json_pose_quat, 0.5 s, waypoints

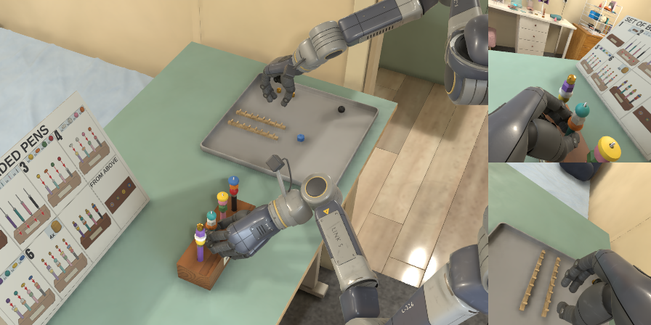R 461 -451 101, 0 0 -100, 85 -52 0, 20, tips 15 30 124, 24 65 125, 6 65 125, -10 40 66, -22 39 60. L 558 -33 86, 74 -36 -57, -43 -90 0, 5, tips 15 -40 123, 21 -58 125, 4 -61 125, -12 -54 122, -27 -56 109. Base. Camera 393 808 1111, 9 -71 -70, -99 -12 0
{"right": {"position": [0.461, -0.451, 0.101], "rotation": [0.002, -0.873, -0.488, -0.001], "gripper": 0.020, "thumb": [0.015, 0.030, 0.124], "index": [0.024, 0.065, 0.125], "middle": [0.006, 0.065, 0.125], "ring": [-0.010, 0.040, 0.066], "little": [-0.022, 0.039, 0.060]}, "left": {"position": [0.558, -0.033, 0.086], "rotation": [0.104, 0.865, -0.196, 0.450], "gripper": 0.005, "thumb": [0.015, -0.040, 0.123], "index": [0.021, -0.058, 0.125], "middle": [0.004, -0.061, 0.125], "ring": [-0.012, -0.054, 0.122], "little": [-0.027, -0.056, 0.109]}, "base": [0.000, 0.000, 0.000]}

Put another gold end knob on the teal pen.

{"right": {"position": [0.434, -0.564, 0.058], "rotation": [0.002, -0.830, -0.557, -0.003], "gripper": 0.021, "thumb": [0.014, 0.029, 0.124], "middle": [0.006, 0.064, 0.125], "little": [-0.021, 0.039, 0.060]}, "left": {"position": [0.558, -0.033, 0.085], "rotation": [0.105, 0.865, -0.195, 0.451], "gripper": 0.000, "thumb": [0.017, -0.056, 0.117], "index": [0.020, -0.048, 0.121], "middle": [0.004, -0.055, 0.123], "ring": [-0.012, -0.054, 0.121], "little": [-0.028, -0.056, 0.109]}}
